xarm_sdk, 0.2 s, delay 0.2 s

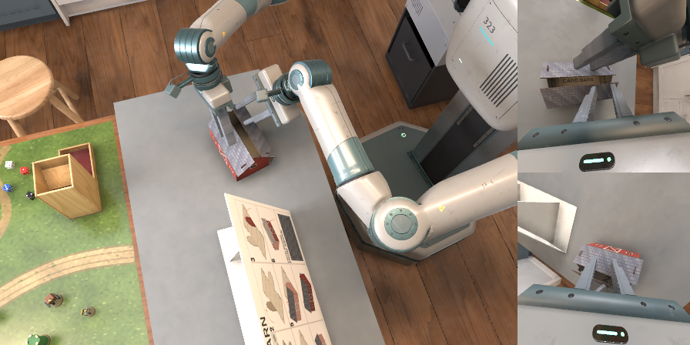R 686 -189 949, -3 40 -92, 8 -91 -40, 34. L 619 -222 960, 42 -37 -83, 7 -90 44, 33. Base. Camera 819 293 1937, -15 -34 -93, -90 43 -1
right.set_servo_cartesian([686.0, -189.0, 949.3, -156.4, -0.5, 5.0])
right.set_gripper_position(223)
left.set_servo_cartesian([619.3, -222.1, 960.1, 152.1, -20.9, 14.9])
left.set_gripper_position(222)
base.move(0.0, 0.0, 0.0)

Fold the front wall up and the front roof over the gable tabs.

right.set_servo_cartesian([684.2, -189.0, 945.1, -156.2, -0.1, 5.0])
right.set_gripper_position(227)
left.set_servo_cartesian([631.7, -221.8, 951.9, 152.1, -21.1, 15.0])
left.set_gripper_position(224)
